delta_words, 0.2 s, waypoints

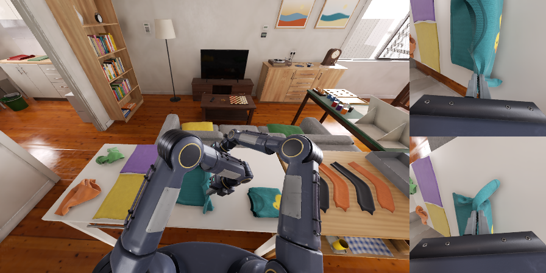R 34 650 529, -57 82 3, 82 57 -4, 3. L 22 651 320, -57 82 3, 82 57 -4, 3. Base. Camera 1596, 0 66 75, 100 0 0

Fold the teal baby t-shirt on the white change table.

R right 20 down 19 near 1 tipleft 1 close 3 L right 19 down 18 near 1 tipleft 1 close 3 B500500500
